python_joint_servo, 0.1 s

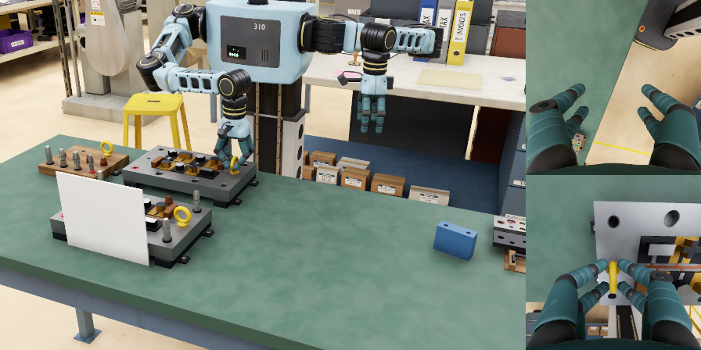R joints 69 -1 -79 79 -113 97 -14, 423 87 90, 0 -1 -100, 3 -100 1, 11, tips 19 -14 130, 19 13 131, -19 14 131, -19 -13 131. L joints 97 108 -84 130 -84 101 -138, 302 420 215, 0 0 -100, -95 -33 0, 75, tips 18 45 131, 19 -45 131, -19 -45 132, -19 44 131. Torso joints 741. Base. Camera 1655 651 717, -84 -33 -44, -37 93 1
right.servo_j([1.202, -0.021, -1.375, 1.386, -1.980, 1.698, -0.253])
right.gripper.move(0.011)
right.move_thumb(0.019, -0.014, 0.130)
right.move_index(0.019, 0.013, 0.131)
right.move_middle(-0.019, 0.014, 0.131)
right.move_ring(-0.019, -0.013, 0.131)
left.servo_j([1.701, 1.877, -1.474, 2.262, -1.460, 1.766, -2.416])
left.gripper.move(0.075)
left.move_thumb(0.018, 0.045, 0.131)
left.move_index(0.019, -0.045, 0.131)
left.move_middle(-0.019, -0.045, 0.132)
left.move_ring(-0.019, 0.044, 0.131)
torso.move(0.741)
base.move(0.000, 0.000, 0.000)

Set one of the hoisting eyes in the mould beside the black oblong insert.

right.servo_j([1.236, -0.017, -1.340, 1.413, -1.950, 1.747, -0.248])
right.gripper.move(0.025)
right.move_thumb(0.019, -0.021, 0.131)
right.move_index(0.019, 0.020, 0.130)
right.move_middle(-0.019, 0.020, 0.131)
right.move_ring(-0.019, -0.020, 0.131)
left.servo_j([1.701, 1.878, -1.475, 2.263, -1.460, 1.765, -2.416])
left.move_thumb(0.018, 0.046, 0.131)
left.move_index(0.019, -0.046, 0.131)
left.move_ring(-0.019, 0.045, 0.131)
